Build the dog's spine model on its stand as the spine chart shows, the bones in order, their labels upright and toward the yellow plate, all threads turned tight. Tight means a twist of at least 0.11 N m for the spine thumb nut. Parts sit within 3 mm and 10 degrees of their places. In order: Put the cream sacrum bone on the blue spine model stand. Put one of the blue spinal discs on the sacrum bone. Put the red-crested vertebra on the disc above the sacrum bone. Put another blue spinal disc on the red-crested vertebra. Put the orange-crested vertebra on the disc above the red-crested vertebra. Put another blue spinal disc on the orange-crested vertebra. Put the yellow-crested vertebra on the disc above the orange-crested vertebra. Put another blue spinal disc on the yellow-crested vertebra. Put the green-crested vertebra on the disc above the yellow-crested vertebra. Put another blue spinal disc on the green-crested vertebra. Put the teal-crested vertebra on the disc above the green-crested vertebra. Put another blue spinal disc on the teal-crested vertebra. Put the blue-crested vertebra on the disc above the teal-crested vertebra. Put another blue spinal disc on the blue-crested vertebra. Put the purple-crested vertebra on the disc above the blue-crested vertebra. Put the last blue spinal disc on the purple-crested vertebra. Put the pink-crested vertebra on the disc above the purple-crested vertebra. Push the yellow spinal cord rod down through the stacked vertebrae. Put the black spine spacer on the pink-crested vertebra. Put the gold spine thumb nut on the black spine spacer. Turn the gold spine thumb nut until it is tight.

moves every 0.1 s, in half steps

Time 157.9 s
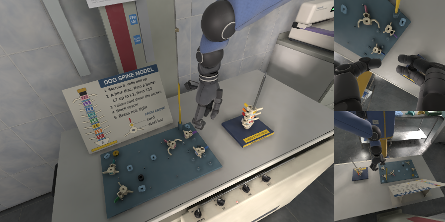C542 R523620363501600495557504582036t500470659i515529660m485528660e623485378

R415528447502476504500e403514509
R413530450502476504500e399518504
R413530455503478502500e398518502
R410532460503480502500e398522497
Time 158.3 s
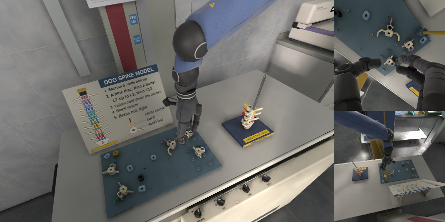C542 R505627353501600497542502591036t500470659i515529660m485528660e599487378

R409532466502482504500e402524495
R407534470502482504500
R408534475503484502500
R410536481503486502500
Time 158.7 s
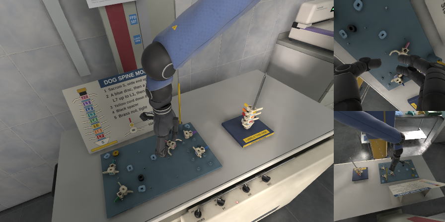C542 R485635347501600499530501595036t500470659i515529660m485528660e577492376

R418534486503488502500
R434532490503490502500
R456526496501492503500
R476522498
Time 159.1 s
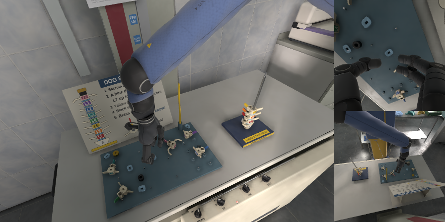C542 R472642346501600499523501597036t500470659i515529660m485528660e562498373

R489514499
R497506498502500501500
hold
hold
